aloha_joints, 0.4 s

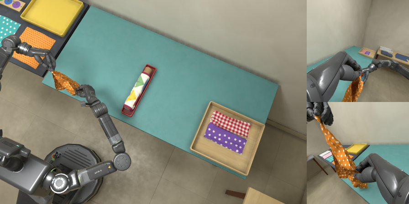R joints 92 47 -73 102 105 -34 44, 539 -19 224, -19 82 -54, 94 32 15, 0, tips 14 39 125, 20 51 126, 4 50 126, -12 47 121, -27 49 109. L joints 115 31 -67 57 139 -77 7, 553 76 428, -42 -67 -61, -71 66 -24, 0, tips 13 -41 125, 21 -49 125, 3 -49 127, -13 -47 122, -28 -49 109. Torso joints 187. Base. Camera 302 -620 1626, 25 11 -96, 43 -90 1
[2.005, 0.540, -1.162, 0.987, 2.418, -1.344, 0.130, 0.00, 0.013, -0.041, 0.125, 0.021, -0.049, 0.125, 0.003, -0.049, 0.127, -0.013, -0.047, 0.122, -0.028, -0.049, 0.109, 1.605, 0.813, -1.270, 1.778, 1.828, -0.592, 0.770, 0.00, 0.014, 0.039, 0.125, 0.020, 0.051, 0.126, 0.004, 0.050, 0.126, -0.012, 0.047, 0.121, -0.027, 0.049, 0.109, 0.187, 0.000, 0.000, 0.000]

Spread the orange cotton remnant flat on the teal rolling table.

[1.969, 0.686, -1.158, 1.222, 2.387, -1.186, 0.242, 0.00, 0.016, -0.055, 0.120, 0.020, -0.041, 0.122, 0.004, -0.043, 0.124, -0.013, -0.047, 0.122, -0.028, -0.049, 0.109, 1.779, 0.872, -1.354, 1.872, 1.650, -0.665, 0.942, 0.00, 0.016, 0.055, 0.120, 0.020, 0.042, 0.122, 0.004, 0.045, 0.124, -0.012, 0.047, 0.121, -0.028, 0.049, 0.109, 0.185, 0.000, 0.000, 0.000]
